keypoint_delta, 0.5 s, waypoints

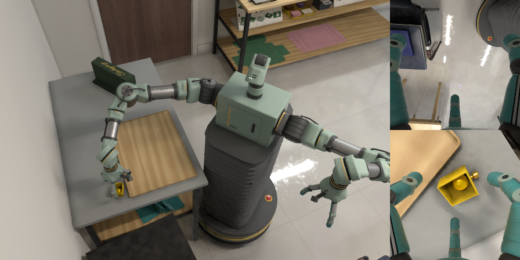R -349 1409 786, 0 100 -2, -83 -1 -55, 104, tips 0 -60 147, 52 30 147, -52 30 147. L 486 1157 572, 0 100 0, -86 0 52, 142, tips 0 82 147, 71 -41 147, -71 -41 147. Base. Camera 1467, 1 79 62, 100 -1 0

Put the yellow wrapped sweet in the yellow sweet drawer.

R500502520501487542494508538t500500500i501500500m499500500 L500500500 B500500500
